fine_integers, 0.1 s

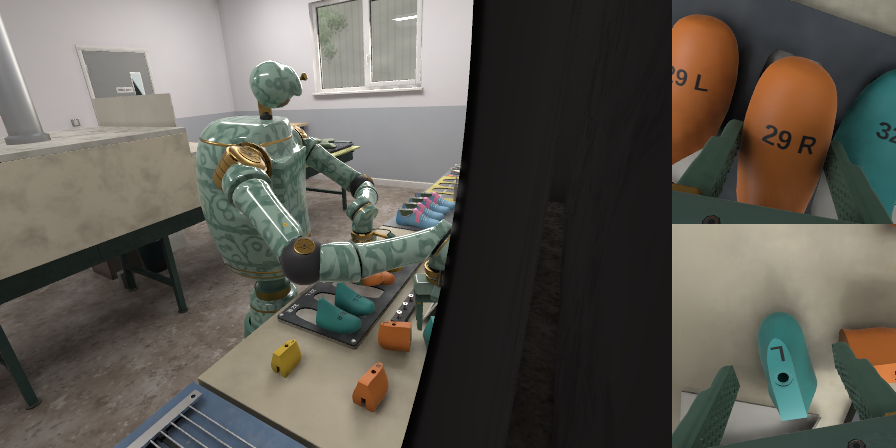R 523 -349 101, 1 0 -100, -100 -3 -1, 74. L 333 -80 71, -1 1 -100, -34 -94 0, 63. Base. Camera 412 -1032 625, -15 92 -37, 99 14 -6
52331,-34889,10141,-22503,21897,-89,7408,33282,-7954,7078,-30892,5384,198,6263,0,0,0

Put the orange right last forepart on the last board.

52328,-34890,10145,-22502,21898,-90,7408,33739,-8066,4312,-30909,5393,131,5278,5,3,0
